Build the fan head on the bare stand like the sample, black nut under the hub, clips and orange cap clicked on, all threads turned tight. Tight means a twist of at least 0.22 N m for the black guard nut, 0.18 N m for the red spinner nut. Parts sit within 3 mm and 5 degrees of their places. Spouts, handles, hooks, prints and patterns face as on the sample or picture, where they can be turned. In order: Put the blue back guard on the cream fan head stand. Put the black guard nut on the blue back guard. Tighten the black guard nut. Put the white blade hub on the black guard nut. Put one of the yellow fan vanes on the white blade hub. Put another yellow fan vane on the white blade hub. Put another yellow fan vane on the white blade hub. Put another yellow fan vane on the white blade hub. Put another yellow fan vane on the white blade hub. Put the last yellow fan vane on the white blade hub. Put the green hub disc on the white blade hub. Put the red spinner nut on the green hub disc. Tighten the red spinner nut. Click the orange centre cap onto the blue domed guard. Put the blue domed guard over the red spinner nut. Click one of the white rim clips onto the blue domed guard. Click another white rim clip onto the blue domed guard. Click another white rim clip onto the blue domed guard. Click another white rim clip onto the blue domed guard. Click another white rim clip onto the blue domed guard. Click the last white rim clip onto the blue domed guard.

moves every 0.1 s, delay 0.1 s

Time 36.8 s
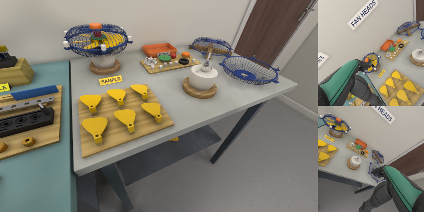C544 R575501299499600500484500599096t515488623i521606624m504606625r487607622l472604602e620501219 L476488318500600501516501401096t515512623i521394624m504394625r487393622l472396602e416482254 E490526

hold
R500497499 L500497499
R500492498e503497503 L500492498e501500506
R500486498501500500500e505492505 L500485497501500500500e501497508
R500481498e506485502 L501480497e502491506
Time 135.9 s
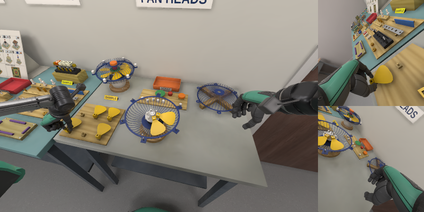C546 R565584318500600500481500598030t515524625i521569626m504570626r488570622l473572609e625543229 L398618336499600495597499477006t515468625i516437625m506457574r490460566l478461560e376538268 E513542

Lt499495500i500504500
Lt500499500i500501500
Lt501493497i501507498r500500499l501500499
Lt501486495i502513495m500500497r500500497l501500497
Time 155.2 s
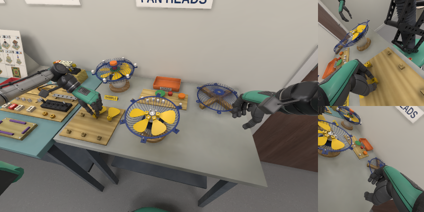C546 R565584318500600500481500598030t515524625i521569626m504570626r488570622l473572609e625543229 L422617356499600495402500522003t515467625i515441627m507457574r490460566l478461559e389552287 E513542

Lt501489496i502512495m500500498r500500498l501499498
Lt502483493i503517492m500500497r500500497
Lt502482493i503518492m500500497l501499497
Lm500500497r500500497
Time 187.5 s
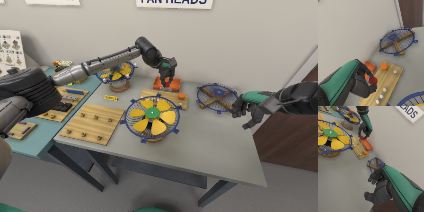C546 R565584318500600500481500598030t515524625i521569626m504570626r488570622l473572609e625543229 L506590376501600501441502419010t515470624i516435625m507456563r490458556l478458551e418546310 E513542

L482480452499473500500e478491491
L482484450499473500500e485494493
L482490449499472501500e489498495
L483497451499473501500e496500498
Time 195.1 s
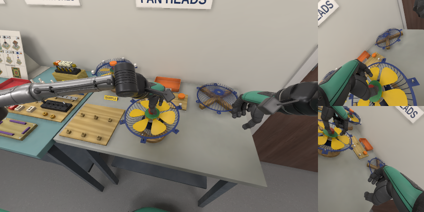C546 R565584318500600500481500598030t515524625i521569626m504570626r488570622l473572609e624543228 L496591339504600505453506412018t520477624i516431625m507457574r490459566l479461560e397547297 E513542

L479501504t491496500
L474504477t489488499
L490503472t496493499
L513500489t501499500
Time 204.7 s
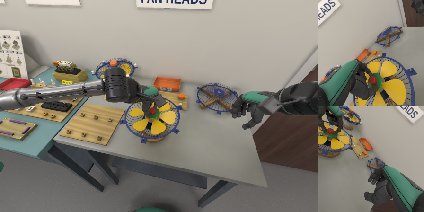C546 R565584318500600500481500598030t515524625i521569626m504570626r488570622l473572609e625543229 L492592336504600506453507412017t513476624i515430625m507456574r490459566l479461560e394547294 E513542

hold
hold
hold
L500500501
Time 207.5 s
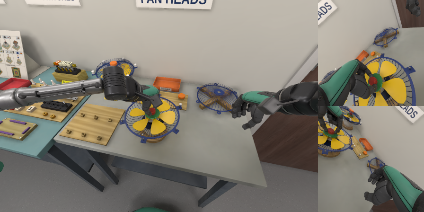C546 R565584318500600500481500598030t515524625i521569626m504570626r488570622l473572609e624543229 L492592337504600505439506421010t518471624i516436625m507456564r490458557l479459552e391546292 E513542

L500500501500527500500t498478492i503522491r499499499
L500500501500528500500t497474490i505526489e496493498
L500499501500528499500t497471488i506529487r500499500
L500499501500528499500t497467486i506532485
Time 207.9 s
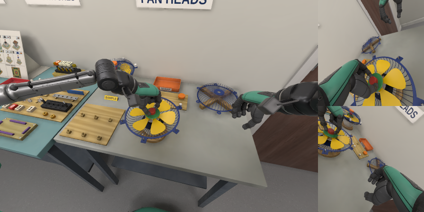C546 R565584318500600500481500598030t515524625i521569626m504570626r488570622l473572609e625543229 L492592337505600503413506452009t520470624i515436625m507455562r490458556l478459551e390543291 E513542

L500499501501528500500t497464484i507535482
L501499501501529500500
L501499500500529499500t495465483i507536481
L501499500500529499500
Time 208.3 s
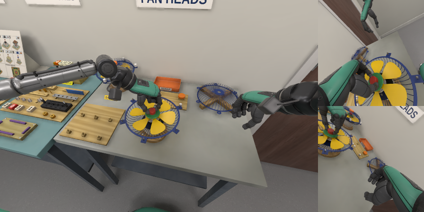C546 R565584318500600500481500598030t515524625i521569626m504570626r488570622l473572609e625543229 L492592338507600501401507491008t523469624i515437625m507455562r490457556l478459551e394545294 E513542

L501499500500525500500
L501499499500518500500t492466484
L501499499500513500500
L501499499500510500500t489466484
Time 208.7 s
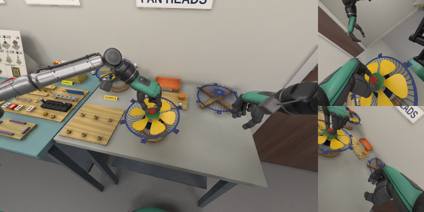C546 R565584318500600500481500598030t515524625i521569626m504570626r488570622l473572609e625543229 L492592338507600499403507522008t524469623i515437625m507455562r490457556l478459551e399547298 E513542

L501499499500510500500
L501499499500510500500
L501499499500510500500t488466483
L501499499500510500500e507498506
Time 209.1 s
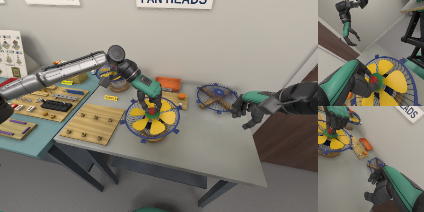C546 R565584318500600500481500598030t515524625i521569626m504570626r488570622l473572609e625543229 L492592337507600498407507536008t523469624i515437625m507455562r490457556l478459551e402548300 E513542

L501499502501510500500t488466483i507536480
L502499503501510500500
L502499505501509500500
L503499505500509500500
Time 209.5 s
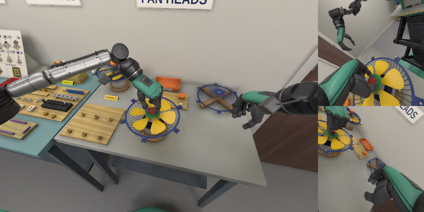C546 R565583318500600500481500598030t515524625i521569626m504570626r488570622l473572609e625543229 L492592337506600497412507547006t520468623i516438624m507455562r490457556l478459551e404548302 E513542

L503499506500512500500
L503499506501520500500
L504498506501522499500t500467484i506532483
L505498507501517499500
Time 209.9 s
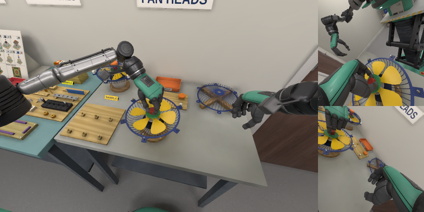C545 R565583318500600500481500598030t515524625i521569626m504570626r488570622l473572609e625543230 L492592336505600495427507568003t521466623i517440624m507455562r490457556l478459551e412549307 E513542

L505498507501511500500
L504498506501509500500
L504498507502509500500t493475487i506532483
L502498508501509500500t493488494i506531483
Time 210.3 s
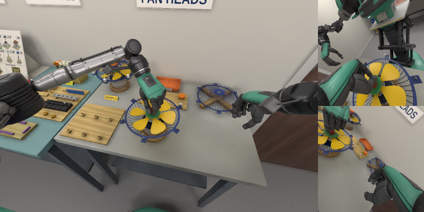C545 R565583318500600500481500598030t515524625i521569626m504570626r488570622l473572609e625543230 L493592336505600495441507580000t526444614i516444623m507455562r490457556l478459551e416549309 E513542

L498500507500512500500t494492497i506530484e512495506
L496501506501518500500t494491495i506530483
L496501506501515501500t494489495i506531483
Lt494489494i507532482
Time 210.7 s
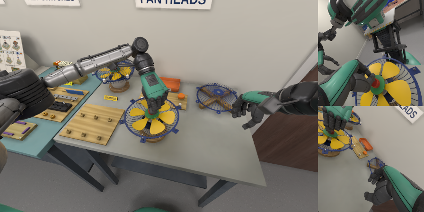C546 R565584318500600500481500598030t515524625i521569626m504570626r488570622l473572609e624543229 L493591336505600494457507590000t526443615i516444623m507455562r490457556l478459551e420548311 E513542

hold
L499501502500500500500t494488493i507534481
hold
Lt495488492i507532482
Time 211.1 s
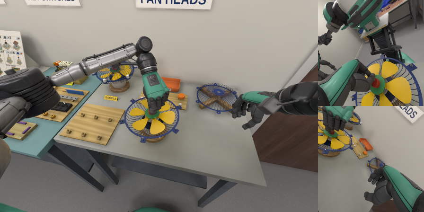C545 R565584318500600500481500598030t515524625i521569626m504570626r488570622l473572609e624543229 L493591336504600493463508592000t526443615i516446624m507455562r490457556l478459551e422548312 E513542

Lt495487491i506531482
L497501504t495487490
L499500501500500500500t495488491
Lt494495496i503524489m500499498r500499498l500499498
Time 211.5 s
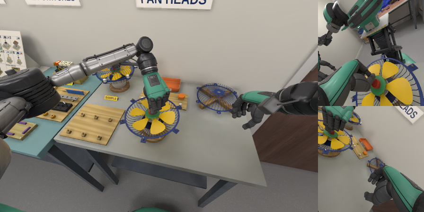C546 R565584318500600500481500598030t515524625i521569626m504570626r488570622l473572609e624543229 L494591336504600493463508593000t526443615i517447624m507455562r490457556l478459551e422548312 E513542

Lt493502499i502515495m500499497
Lt492508502i499507499r500499498
Lt491515504i498498501m500499498r500499498l500499499
Lt492514504i498497501m500500502r500500501l500500501
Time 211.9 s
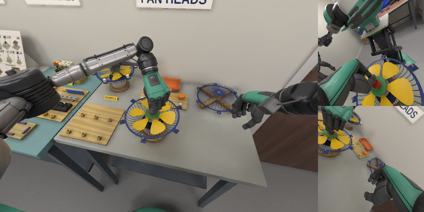C546 R565584318500600500481500598030t515524625i521569626m504570626r488570622l473572609e624543229 L494591335505600493464509593000t526449616i516448625m507454560r490456554l478458549e423549312 E513542

L499502503i498497501m500501505r500501503l501501503
Li498499500m500502506r500502505l501502504
Lm500500502r500501502l500501501
L499503504t495513505i498498500m499500503r500501502l501500501
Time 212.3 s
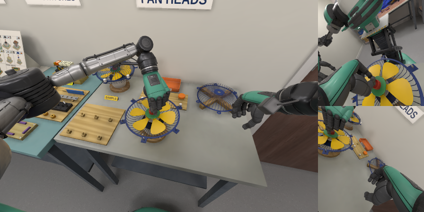C546 R565584318500600500481500598030t515524625i521569626m504570626r488570622l473572609e625543229 L494591335505600493464508593000t523452616i516444627m507455564r490457557l478458552e423548312 E513542

L498503505501499501500t494520506i497490502m499500504r500500502l500500503
L498503505t495527506i497484502m500501506r500502507l501501504
Lt494528507i497487501l500501503
Lt493529507i498492500m500500502r500500503
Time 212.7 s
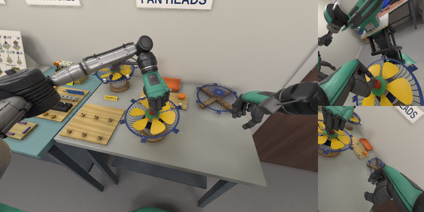C545 R565584318500600500481500598030t515524625i521569626m504570626r488570622l473572609e625543229 L494590336504600493463508593000t521456616i514434628m506456569r490459561l478459555e423548312 E513542

Lt492528507i499496499m500500502r500500502l500500502
Lt492529507i500497499m500500502r500500502
Lt491527506i500497498m500500502
Lt491524505m500500503l500500501
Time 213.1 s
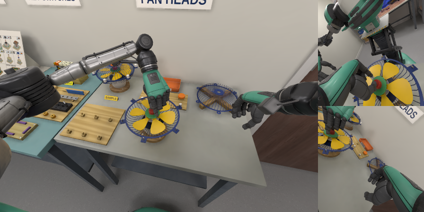C545 R565584318500600500481500598030t515524625i521569626m504570626r488570622l473572609e625543230 L494589336504600494463508593008t519466619i514431628m507456572r490460565l478460557e423548312 E513542

Li500498498m500500502
Lt492521504
Lt492520504l501501501
hold
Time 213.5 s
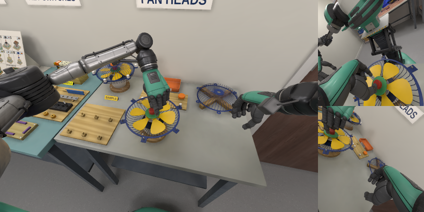C545 R565584318500600500481500598030t515524625i521569626m504570626r488570622l473572609e625543230 L494588336504600494463507593014t517471622i514429627m507456574r490460566l478460558e423547312 E513542

Lt498506501
Lt504492499
Lt505490499
Lt503492499
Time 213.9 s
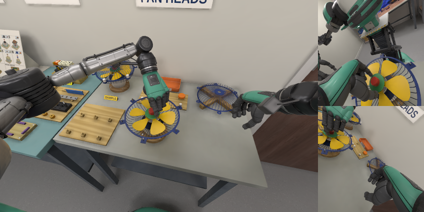C546 R565584318500600500481500598030t515524625i521569626m504570626r488570622l473572609e625543228 L493591336504600494463507592026t513483625i514429627m507456574r490460566l479461559e423548311 E513542

hold
Lt501498500
hold
hold
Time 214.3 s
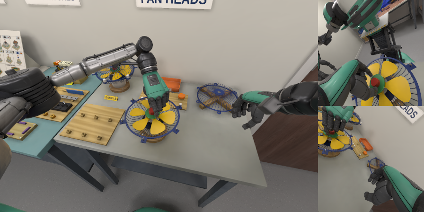C546 R565584318500600500481500598030t515524625i521569626m504570626r488570622l473572609e625543229 L493591336504600494463507592021t515478624i514429627m507456574r490460566l479461559e423548311 E513542

hold
L500499499
L500499500500499500500
L499499500500493500500
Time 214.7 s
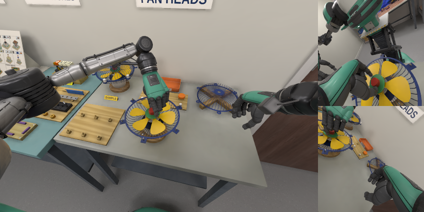C546 R565584318500600500481500598030t515524625i521569626m504570626r488570622l473572609e625543229 L493591336504600494463507592021t515478625i514429627m507456574r490460566l479461559e423548311 E513542

L499499500500485500500
L498500500500475500500
L498500500500465500500
L497500501500459500500e460497479
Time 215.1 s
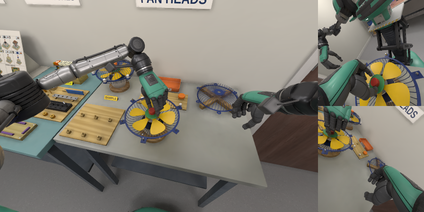C546 R565584318500600500481500598030t515524625i521569626m504570626r488570622l473572609e624543229 L493591336505600495438507578021t515478625i514429627m507456574r490460566l479461559e417549309 E513542

L497500500500456500500
L498500500501454500500
L498500500501454500500
L498500501500455500500
